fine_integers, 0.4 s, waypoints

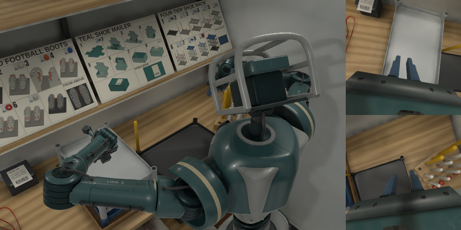R 540 -418 280, 43 -5 -90, -10 -100 1, 34. L 543 230 260, 54 -4 -84, -7 -100 0, 18. Base. Camera -310 601 1127, 60 -53 -60, -67 -74 -1
54033,-41826,28031,30314,-1448,6968,3388,54270,23009,25988,29904,-1010,8860,1758,0,0,0

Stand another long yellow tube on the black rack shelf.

52017,-53337,27098,29896,-3394,6882,3388,54268,23008,25979,29902,-1019,8858,1758,-7,-1,0
